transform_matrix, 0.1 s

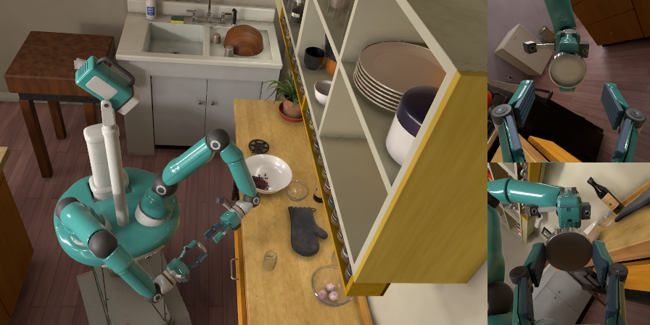R 399 211 142, -32 91 27, 57 42 -71, 54. L 378 272 158, 32 -91 -27, -76 -7 -65, 78. Camera 1314 -213 1585, -61 39 -69, 45 89 10
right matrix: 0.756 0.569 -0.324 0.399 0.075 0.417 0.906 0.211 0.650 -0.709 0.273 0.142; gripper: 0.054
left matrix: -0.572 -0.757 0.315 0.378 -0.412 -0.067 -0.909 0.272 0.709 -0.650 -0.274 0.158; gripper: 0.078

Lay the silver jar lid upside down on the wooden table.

right matrix: 0.756 0.569 -0.324 0.400 0.075 0.417 0.906 0.211 0.650 -0.709 0.273 0.142; gripper: 0.045
left matrix: -0.571 -0.758 0.315 0.385 -0.412 -0.067 -0.909 0.251 0.710 -0.649 -0.274 0.153
